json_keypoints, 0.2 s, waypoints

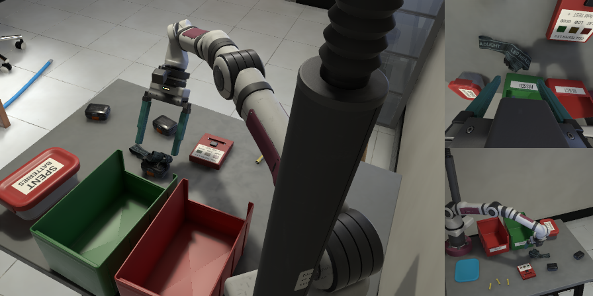R 462 134 88, -42 37 -83, -67 -75 1, 80. Camera -204 237 699, 68 -27 -68, -32 -95 5
{"arm": {"points": [512.9, 90.0, 187.3, 495.4, 171.4, 87.5, 428.9, 96.8, 88.4]}}

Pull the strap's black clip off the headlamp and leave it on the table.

{"arm": {"points": [518.5, 94.4, 180.4, 502.1, 177.5, 81.8, 434.2, 104.1, 81.9]}}
